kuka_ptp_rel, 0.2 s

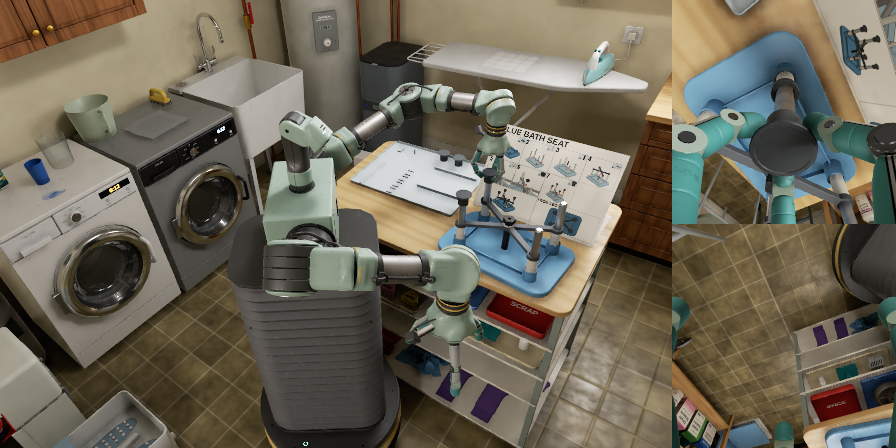R joints 3 134 -7 110 -75 89 74, 334 -457 1112, 0 0 -100, 0 100 0, 142, tips 0 -82 147, 71 41 147, -71 41 147. L joints 111 32 -104 69 -111 116 46, 589 250 1056, -1 0 -100, 65 76 -1, 32, tips 0 25 145, 21 -12 145, -20 -13 145. Torso joints 329. Base. Camera 188 -1056 1952, -6 78 -63, 100 1 -9

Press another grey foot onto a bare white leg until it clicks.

R: PTP_REL {A1 0.13, A2 0.00, A3 -0.06, A4 0.08, A5 -0.01, A6 0.01, A7 0.02}
L: PTP_REL {A1 2.99, A2 0.24, A3 -1.73, A4 -1.84, A5 0.54, A6 2.60, A7 -6.00}
L: GRIP(59.3)
L: SET_thumb({thumb_x 0.0, thumb_y 12.9, thumb_z 1.3})
L: SET_index({index_x 8.4, index_y -4.5, index_z 1.3})
L: SET_middle({middle_x -11.6, middle_y -5.9, middle_z 1.1})
